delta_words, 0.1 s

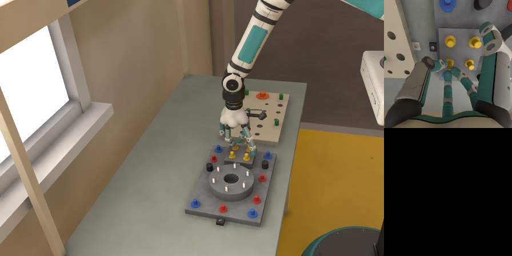R 87 866 1173, 1 100 1, -94 1 -33, 11, tips 0 -15 146, 90 -29 144, 8 11 146, -7 10 146, -90 -29 145. Base. Camera 942, -5 56 83, 100 8 0

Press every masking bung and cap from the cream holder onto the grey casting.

R right 10 up 17 away 25 cw 1 open 19t500490501i515495492m507509501r493510501l486495492 B500500500
